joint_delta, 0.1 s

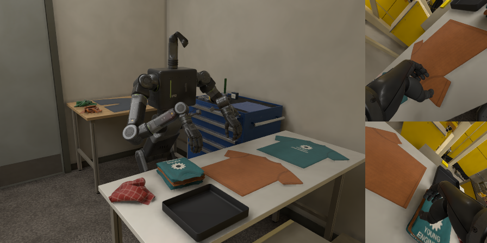R joints 30 28 -39 124 17 -99 47, 426 -135 927, 0 0 -100, 100 0 0, 36, tips 15 22 124, 21 72 125, 4 73 125, -12 73 122, -28 75 109. L joints 20 38 -35 135 18 -97 49, 376 176 917, 0 1 -100, -100 0 0, 36, tips 15 -21 125, 21 -72 125, 4 -72 125, -12 -73 122, -28 -75 109. Torso joints 341. Base. Camera 1485 -961 1482, -78 55 -29, 57 82 2

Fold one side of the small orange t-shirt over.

R500500500500500500500501t500500500i500500500m500500500r500500500l500500500 L500500500500500500500499t500500500i500500500m500500500r500499500l500500500 B500508502
